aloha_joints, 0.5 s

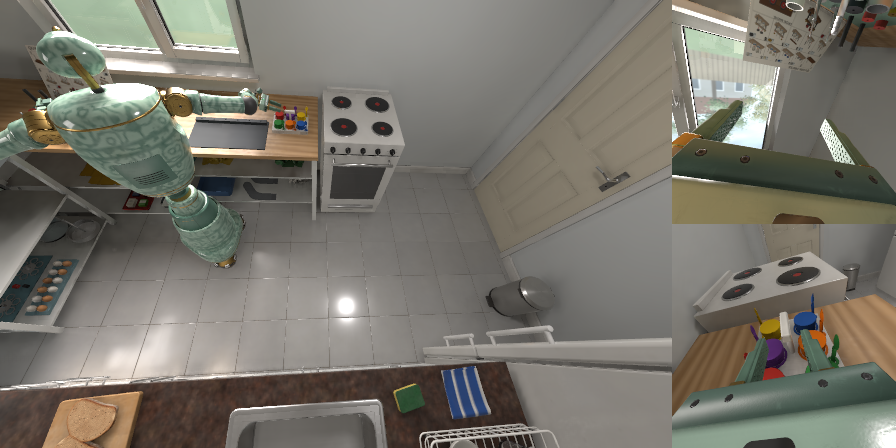R joints -6 75 -8 85 59 -130 -14, 244 -761 131, -42 -86 -31, -90 44 -1, 47. L joints 26 75 -43 136 -11 -65 -67, 501 318 274, 100 0 0, 0 100 1, 110. Torso joints 367. Base. Camera -1136 -354 1081, 40 -30 -87, -47 -88 9
[0.453, 1.314, -0.757, 2.382, -0.189, -1.140, -1.175, 1.00, -0.113, 1.302, -0.140, 1.485, 1.027, -2.277, -0.251, 0.42, 0.367, 0.000, 0.000, 0.000]

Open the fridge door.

[0.453, 1.314, -0.757, 2.382, -0.189, -1.140, -1.175, 1.00, -0.098, 1.316, -0.244, 1.255, 0.842, -1.904, -0.438, 0.42, 0.367, 0.000, 0.000, 0.000]
